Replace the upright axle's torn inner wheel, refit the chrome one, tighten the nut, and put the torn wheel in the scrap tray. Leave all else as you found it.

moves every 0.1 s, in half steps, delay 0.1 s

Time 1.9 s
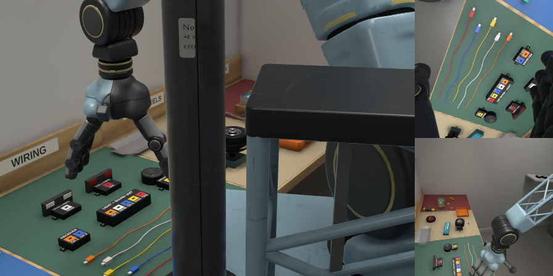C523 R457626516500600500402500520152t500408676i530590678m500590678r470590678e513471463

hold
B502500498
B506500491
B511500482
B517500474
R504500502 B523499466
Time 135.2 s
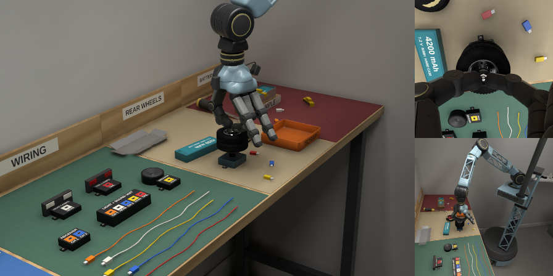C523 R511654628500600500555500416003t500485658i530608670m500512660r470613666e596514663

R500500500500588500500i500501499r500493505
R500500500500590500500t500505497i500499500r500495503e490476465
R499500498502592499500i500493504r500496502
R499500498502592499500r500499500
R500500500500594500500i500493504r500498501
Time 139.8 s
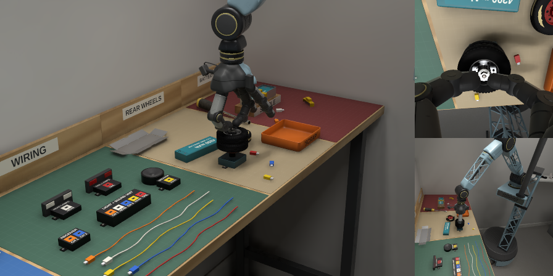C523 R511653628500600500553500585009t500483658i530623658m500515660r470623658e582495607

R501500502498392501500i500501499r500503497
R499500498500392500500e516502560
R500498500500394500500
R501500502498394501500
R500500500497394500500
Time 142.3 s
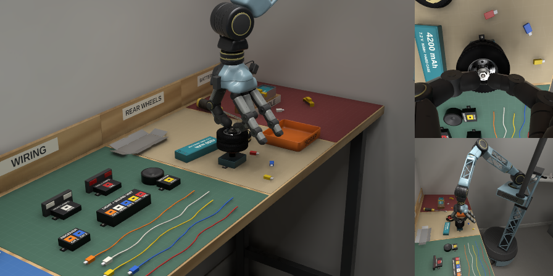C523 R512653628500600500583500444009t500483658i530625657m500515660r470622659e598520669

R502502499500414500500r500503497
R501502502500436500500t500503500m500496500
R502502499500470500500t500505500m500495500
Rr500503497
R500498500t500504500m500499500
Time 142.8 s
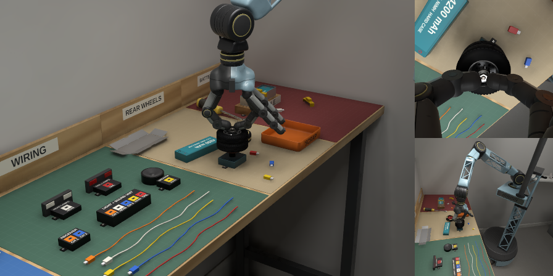C523 R512654628500600500600500495003t500486658i530625657m500512660r470621660e599524672

Rt500500499i500499501m500498499r500503497
Rt500502498i500494505m500495497r500500499
Rt500503497i500493506m500492496r500496503
Ri500492506r500494505
R500500500500522500500t500505497i500492506m500492496r500494504e499498498
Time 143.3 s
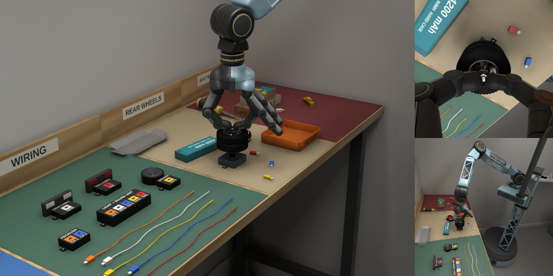C523 R512654628500600500600500495003t500486658i530618663m500512660r470614666e599524672

R500500500500558500500i500492506r500496503
R500500500500580500500i500492505r500497502
R500500500500586500500i500492505r500495503
R500500500500588500500i500492505r500497502e491474474
R499500498500590500500i500492505r500497502
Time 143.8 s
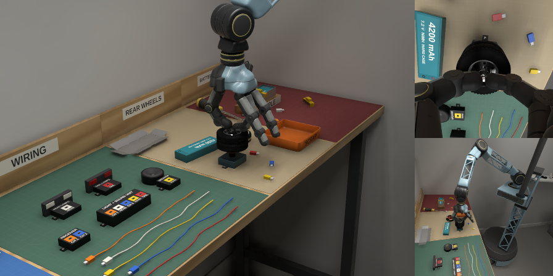C523 R512654628500600500574500432003t500486658i530606671m500512660r470607671e597518667

R499500498500590500500i500492505r500496502
R499500498500588500500i500494503r500498501
R499500498500590500500r500498501
R499500498500592500500r500497502e490476465
R499500498500592500500i500498501
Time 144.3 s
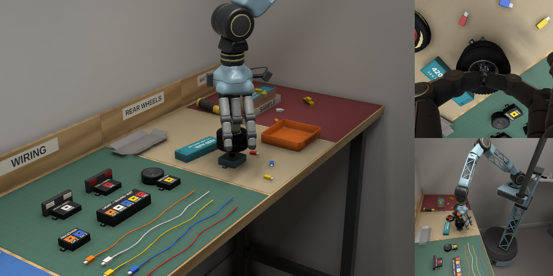C523 R511654628500600500497500400003t500486658i530597675m500512660r470604673e595510658

R499500498500592500500
R499500498500592500500i500498501r500500499
R499500498499594498500
R500500500499594498500i500499500r500500499
R500500500502596499500r500496502
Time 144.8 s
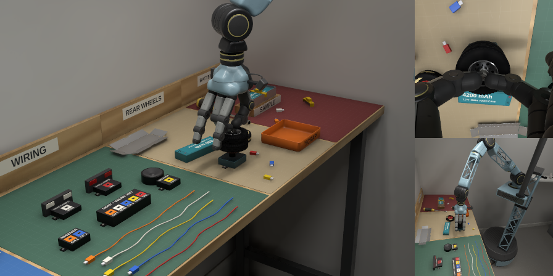C523 R511654628500600499421500438003t500485658i530595676m500511660r470601673e592504646

R500500500502598499500r500494503
R500500500500600500500e489482456
R500500500501600502500
R499500498502600499500
R499500498502602499500
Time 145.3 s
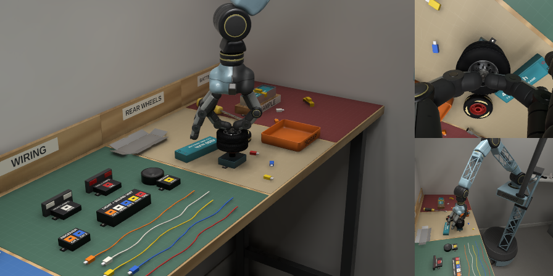C523 R511654628500600500404500527003t500485658i530595676m500511660r470596676e588499633

R500500500500604500500
R502500499501606502500
R502500499502606499500
R500500497502604499500
R499500498500604500500e488496452
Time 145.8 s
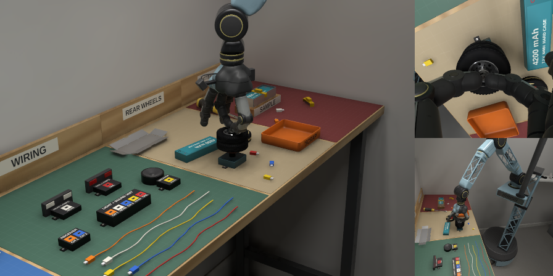C523 R511654628500600500469500595003t500485658i530595676m500511660r470596676e585496619

R499500498501606502500
R500500500502608499500
R502500499502608499500
R502500499502608499500
R502500499502606499500
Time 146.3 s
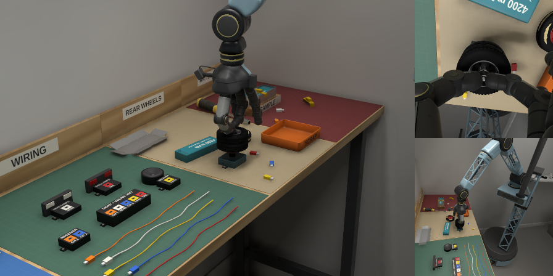C523 R511654628500600500565500576003t500486658i530595676m500512660r470596676e581496604

R500500497500604500500e490506451
R500500497500604500500
R502500499502578499500
R500500497502534499500
hold
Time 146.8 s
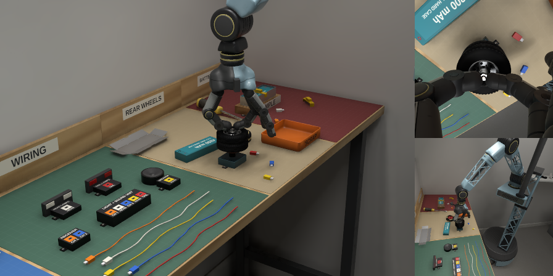C523 R511654628500600500599500512003t500486658i530595676m500512661r470596676e579497594

R500500500500500500500
hold
Rm500492496r500499500
Rt500502498m500496498
Rt500499500m500499500r500501500
Rm500501500r500501500
Rt500499500
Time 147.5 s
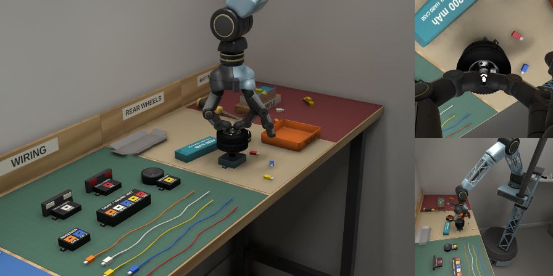C523 R511654628500600500599500512005t500485658i530595676m500513661r470596676e579497593

Rt500498500m500502500
Rt500497500m500502500
Rm500502500
Rt500499500i500514493r500513493
R503494500i500520489r500517490
R503484500i500519488r500520487
R500466500i500514490r500516489
R500450500i500511491r500512491
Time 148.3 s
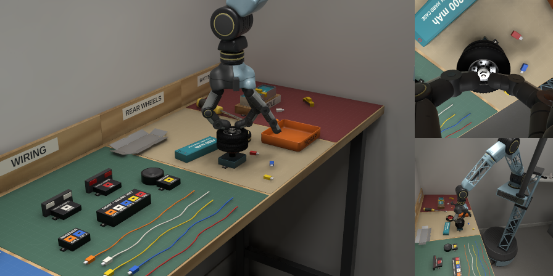C523 R511651628500600500599500512009t500483658i530614665m500515661r470615665e581495593

R500450500i500508494r500507494
R502462499i500505496
R501480502
hold
hold
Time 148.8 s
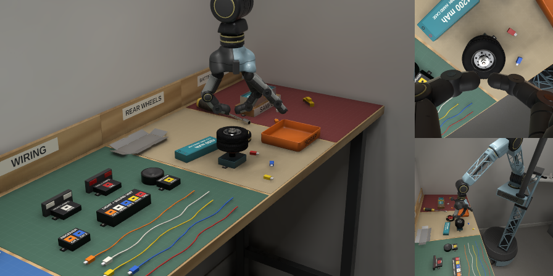C523 R511642628500600500599500512009t500483658i530625657m500515661r470624657e584491592

hold
Rt500496504i500498501m500503503r500498501
Rt500479516i500490508m500521514r500490508
Rt500453522i500478515m500548520r500479515
Rt500436514i500472517m500564513r500473517
Rt500447503i500476513r500476513
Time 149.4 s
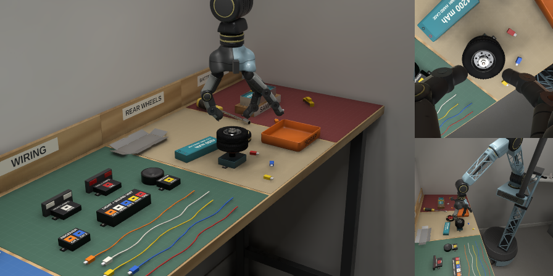C523 R511642628500600500599500512096t500442680i530604672m500561682r470605671e584491592

Rt500467496m500524498
Rt500484496m500512497
hold
Rm500503499r500498501
R499500508500498500500t500502499i500496500m500496499r500495500
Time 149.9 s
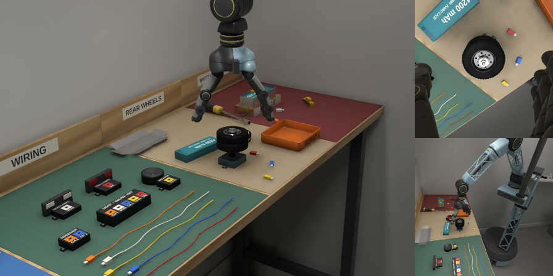C523 R511642628500600500599500512152t500408676i530591678m500589678r470591678e584491592

R497500524500496500500t500506500i500492500m500492500r500492500
R495500552500490500500t500509500i500490500m500491500r500490500
R490498583501484502500t500510500i500490500m500491500r500490500
R487500602501482502500t500509500i500490500m500490500r500490500
R486500608503480500500t500508500i500490500m500490500r500490500
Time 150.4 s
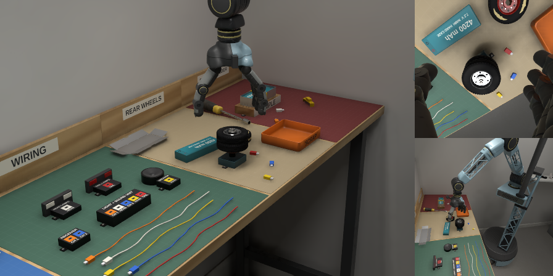C523 R509642644500600501597500523131t500420677i530576679m500575678r470575678e583494602

R485500611503478500500t500507499i500490500m500489500r500490500
R487500612501478502500t500506499i500490500m500489500r500489500
R488500614501480502500t500507499i500489500m500489500r500489500
R487500612501480502500t500508500i500489500m500489500r500489500
R484500609501480502500t500509500i500489500m500489500r500489500
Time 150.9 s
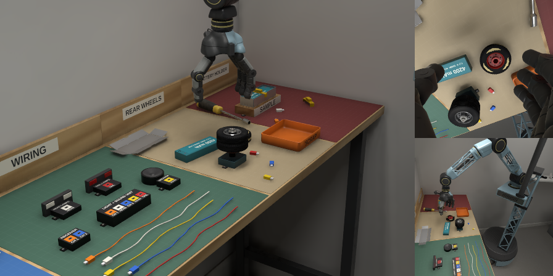C523 R505642675500600502591500542104t500431676i530559678m500558678r470559678e581502621

R485500611502480503500t500509500i500489500m500489500r500489500
R487500612502478503500t500510500i500489500m500489500r500489500
R487500612501478502500t500510500i500489500m500489500r500489500
R485498614501480502500t500511500i500488500m500489500r500488500
R487500612502480503500t500510500i500495500m500495500r500495500
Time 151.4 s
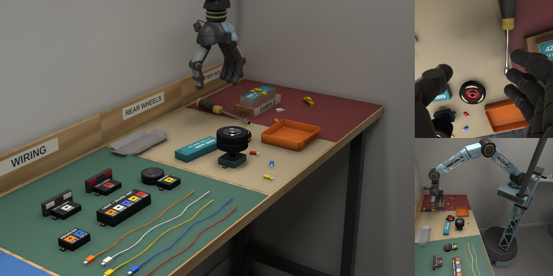C523 R501642705498600503581500559074t500444676i530543678m500541678r470542678e581515641

R488506604502480503500t500510500i500495500m500495500r500495500
R488516594502484503500t500510500i500496500r500497500
R490536566501488502500t500511500
R496560532501494502500t500502499m500498499r500498499
R499562508t500504499i500496499m500497499r500496499
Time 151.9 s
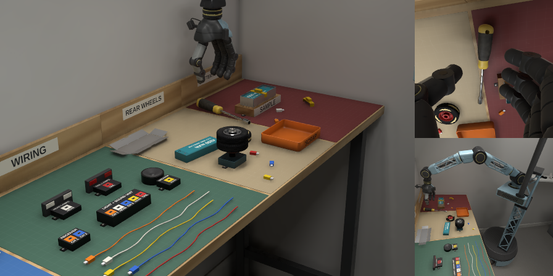C523 R499649726497600503572500569056t500457676i530537679m500537678r470537678e581532655

R500546500t500503500i500499500m500500499r500499500
R502524499t500501500
R502508499t500504500i500499500m500499500r500499500
Rt500502500i500501500m500501501r500501500
Rt500503500i500499500m500499501r500499500
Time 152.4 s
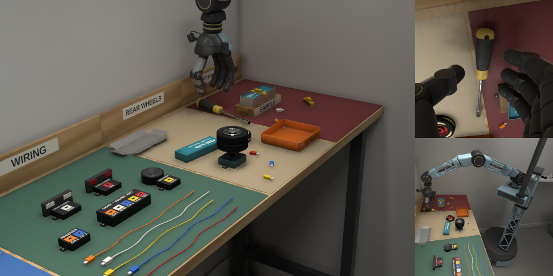C523 R499656726496600504572500569052t500460676i530535678m500536678r470535678e580536655

Rt500501500m500501500r500500501
R498508501t500503500i500498500m500497500r500498500
R497520502500502500500m500498500
R495536506500504500500t500509498i500495499m500495499r500495499
R491548509500506500500t500501500i500499500m500499500r500499500
R493552507t500500501
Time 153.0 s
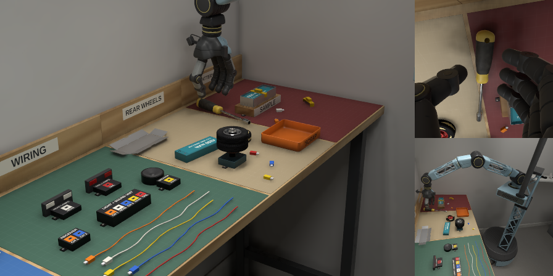C523 R498662727497600504573500568043t500466675i530532678m500533678r470532678e578543657

R497548502t500498501
R500536500i500501500
R502524499
R500512500
R500504500
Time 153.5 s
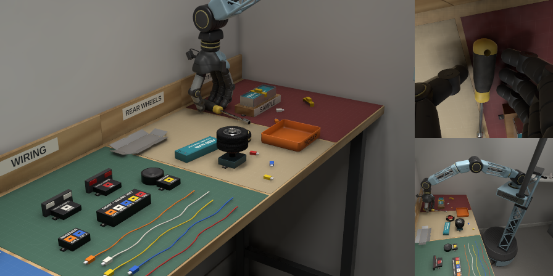C523 R497672727497600504574500567045t500464676i530533678m500533678r470533678e577550658

hold
Rt500502500i500498500m500498500r500499500
Rt500505500i500495500m500495500r500496500
Rt500505500
Rt500505500i500495500m500495500r500496500
Rt500505500i500495500m500495500r500495500
